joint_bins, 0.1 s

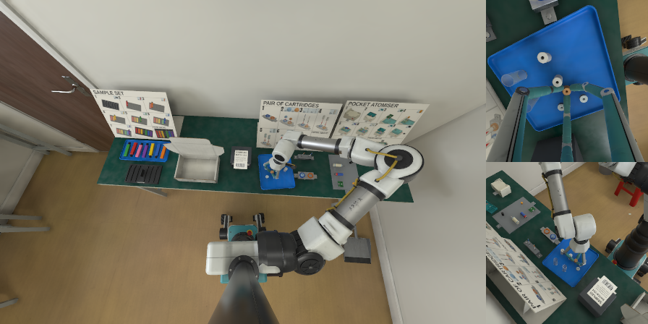R joints -42 136 36 119 -75 57 109, 441 -187 17, 0 0 -100, -62 78 0, 16, tips 0 -15 199, 12 7 200, -13 7 200. Torso joints 244. Base. Camera 154 -9 941, 36 0 -93, -2 -100 0

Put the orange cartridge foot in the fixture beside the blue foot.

130 127 128 129 129 129 128 1 128 128 128 128 128 128 128 128 128 128 128 128 128
